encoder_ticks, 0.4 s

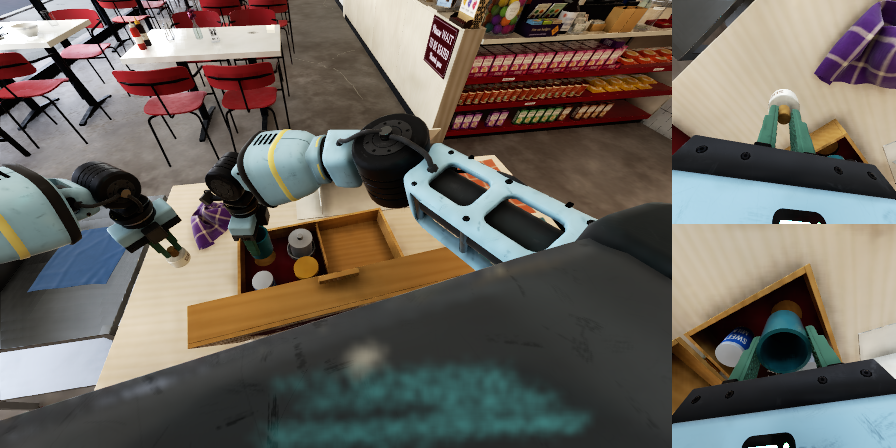R joints 97 -8 -113 54 101 -70 -13, 507 63 104, -1 1 -100, 96 -28 -2, 59. L joints 99 39 -107 81 -90 71 -103, 530 265 120, 1 1 -100, 56 -83 0, 17. Torso joints 503. Base. Head -17 52. Camera 105 -22 621, 59 -18 -78, -30 -96 0
3155,1956,765,2658,3203,1253,1896,59,3172,2491,831,2975,1026,2858,879,17,503,0,0,2048,1852,2635

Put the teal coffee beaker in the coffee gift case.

3139,1951,761,2646,3191,1262,1900,49,3171,2491,831,2975,1026,2858,879,0,503,0,0,2048,1851,2634
